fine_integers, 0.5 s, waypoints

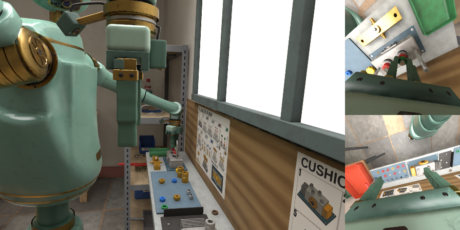R 277 -401 414, 0 0 -100, 0 100 0, 110. L 453 563 96, 0 0 -100, 67 74 -1, 23. Base. Camera 299 -715 480, 11 98 -16, 99 -10 3
27658,-40123,41424,-1,-31410,0,11000,45283,56315,9579,-11275,-29301,76,2280,0,0,0

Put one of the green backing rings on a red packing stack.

27654,-40150,41398,-1,-31413,0,11000,45336,56313,9251,-11240,-29237,10,3480,25,-25,-13
